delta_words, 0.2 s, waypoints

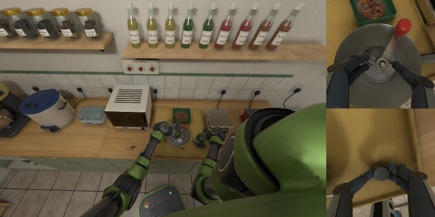R 281 917 361, 0 100 1, 96 0 -30, 24, tips 0 -21 144, 12 21 146, -12 20 146. L 107 821 411, 25 87 41, 89 -5 -45, 46, tips 0 32 146, 12 -31 147, -12 -31 147. Base. Camera 1824, 0 78 62, 100 0 0

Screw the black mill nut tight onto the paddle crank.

R up 50 tipaway 0 close 15t500518493i500485495m500486495 L left 10 up 40 near 20 tipaway 0 open 1t500500500i500499500m500500500 B500500500
